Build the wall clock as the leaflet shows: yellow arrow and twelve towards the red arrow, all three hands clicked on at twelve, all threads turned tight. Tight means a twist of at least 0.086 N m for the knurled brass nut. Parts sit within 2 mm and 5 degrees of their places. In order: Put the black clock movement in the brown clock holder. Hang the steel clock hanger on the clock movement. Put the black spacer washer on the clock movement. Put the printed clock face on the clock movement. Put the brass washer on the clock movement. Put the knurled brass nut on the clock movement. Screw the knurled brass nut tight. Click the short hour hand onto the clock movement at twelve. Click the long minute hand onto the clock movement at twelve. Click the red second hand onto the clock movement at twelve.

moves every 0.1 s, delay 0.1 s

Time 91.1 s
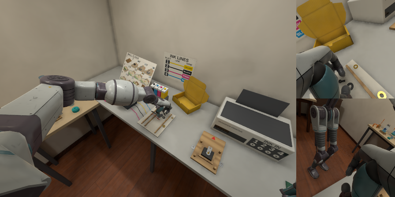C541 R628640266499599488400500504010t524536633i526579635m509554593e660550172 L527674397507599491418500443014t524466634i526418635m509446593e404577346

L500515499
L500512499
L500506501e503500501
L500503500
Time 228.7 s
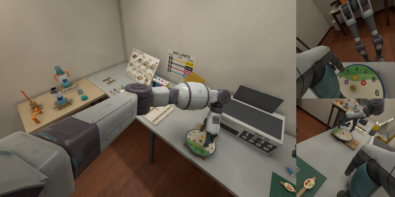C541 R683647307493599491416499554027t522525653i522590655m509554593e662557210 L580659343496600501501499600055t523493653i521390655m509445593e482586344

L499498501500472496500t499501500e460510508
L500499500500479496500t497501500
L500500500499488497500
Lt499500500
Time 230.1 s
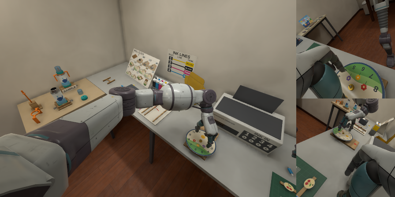C541 R683647307493599491416499554027t522525653i522590655m509554593e662557210 L579663343500600500470500595057t522495653i521390655m509445593e469592345

L500512500
L500509499
L500505500e500499500
hold
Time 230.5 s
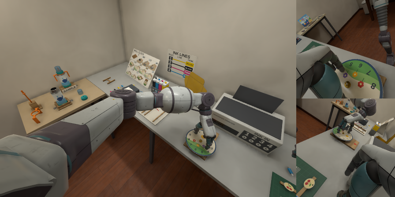C541 R683647307493599491416499554027t522525653i522590655m509554593e662557210 L579668343500600500470500595057t522495653i521390655m509445593e470594344

hold
hold
hold
L500502500500498499500
L500502500500496499500
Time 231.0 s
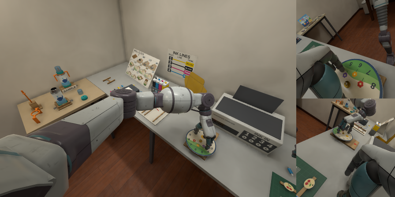C541 R683647307493599491416499554027t522525653i522590655m509554593e662557210 L579668344500600500470500595057t521495653i521389655m509445593e470594345

L500502500500495500500
L500502500500495500500
L500502500500496500500
Lt500499500i499500500
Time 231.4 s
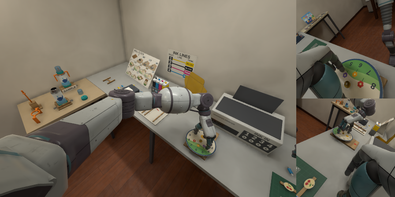C541 R683647307493599491416499554027t522525653i522590655m509554593e662557210 L579668344501600501464500593057t521495653i522389655m509445593e467594345

hold
hold
L501502500500501500500
L501502500500502500500
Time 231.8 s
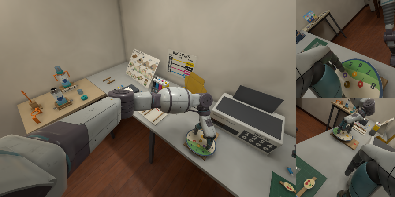C541 R683647307493599491416499554027t522525653i522590655m509554593e662557210 L579668344501600501463500593057t521495653i521389654m509445593e467594345

L501502500500503500500
L500502500500503500500
hold
hold
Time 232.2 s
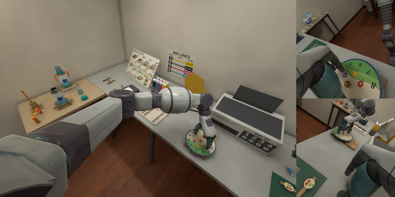C541 R683647307493599491416499554027t522525653i522590655m509554593e662557210 L579668344501600500467500594057t522495653i521389654m509445593e469594345

L500499500i501501500
L500495500
L500489500
L500483500
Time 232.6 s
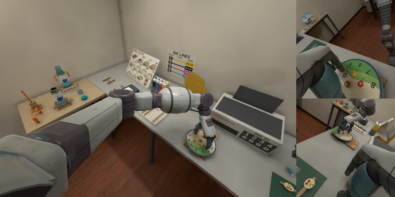C541 R683647307493599491416499554027t522525653i522590655m509554593e662557210 L579667343501600500467500594056t521495653i521390654m509445593e468594345

L500479500i500499500
L500480500e498488505
L500487500
hold
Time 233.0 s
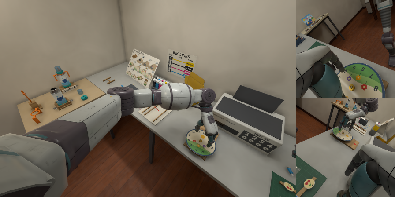C541 R683646307493599491416499554027t522525653i522590655m509554593e662557210 L579659344501600501467500594057t521495653i521389654m509445593e467591347

hold
L501500500
hold
hold
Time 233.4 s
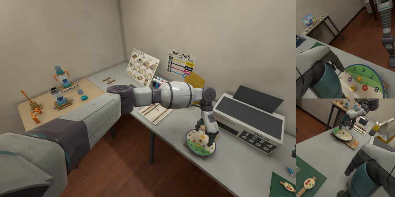C541 R683647307493599491416499554027t522525653i522590655m509554593e662557210 L579658344501600500467500594057t521494653i521389654m509445593e467590347

L500501500500491501500t500496500i500504500
L500501500500480501500t500493499i500508498
L498501501499470501500t500491495i500510493
L498502501499464501500t502490488i502510488e464503504
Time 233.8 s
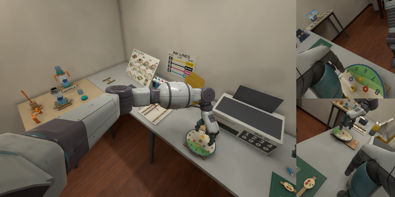C541 R683647307493599491416498554027t522525653i522590655m509554593e661557210 L579659344499600501451499587048t522489653i521396653m509445593e461591347

L498502501498461501500t503489482i503509484
L499502500498460500500i503509488
L499503500498460500500t501493492i502509494
L499503500499461500500t500492498i501509499e470505498
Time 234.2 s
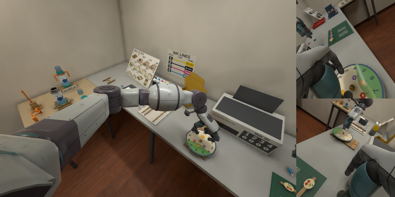C541 R683646307493599491416499554027t522525653i522590655m509554593e662557210 L579659344497600498416499555029t525477636i525408637m509445593e450591348

L499502500499461499500t499490499i501510500e473525488
L499503499499461499500i500505500e477537482
L498504500498460499500t500495500i500504500
L499502501499459499500t500499500i500501500
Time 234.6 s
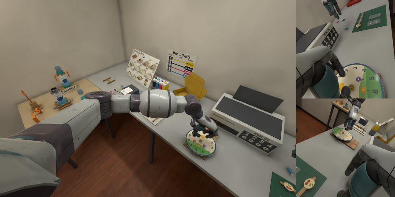C541 R683647307493599491416499554027t522525653i522590655m509554593e662557210 L578661344499600493400499496013t524466633i526419635m509445593e439602343

L499502501499459499500t501503499i501504499m500500499
L499504499500459499500t500502500i500501500m499500500
L499504500500459499500t500497500
L499503499500459499500m500500501
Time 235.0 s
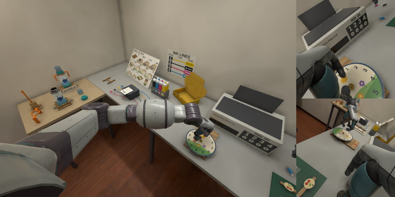C541 R683647307493599491416499554027t522525653i522590655m509554593e662557210 L578661344505599492418499442013t524467633i526422635m508445592e438614336

L499503500500460499500t500499500i500501500
L500503499501463499500t500498499i500503499m500500498e525525480
L500503499501468500500t500499500i500499500m500500499
L500502500501474500500m500500501
